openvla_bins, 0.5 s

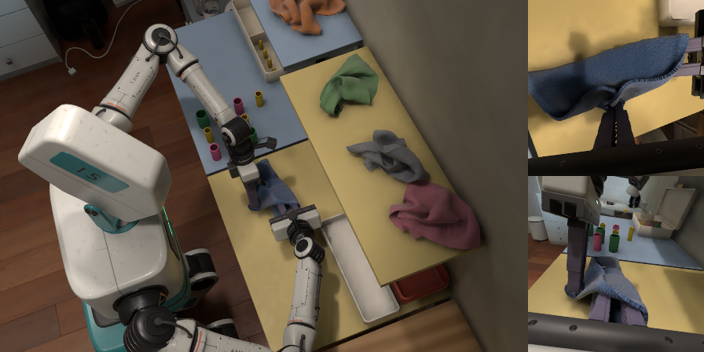R 47 47 1632, -26 -55 80, 94 -32 8, 15. L -29 74 1647, 16 73 66, 31 60 -74, 3. Base. Camera 1515, -9 -47 -88

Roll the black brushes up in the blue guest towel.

132 138 114 128 128 128 31 128 128 128 128 128 128 0 128 128 128
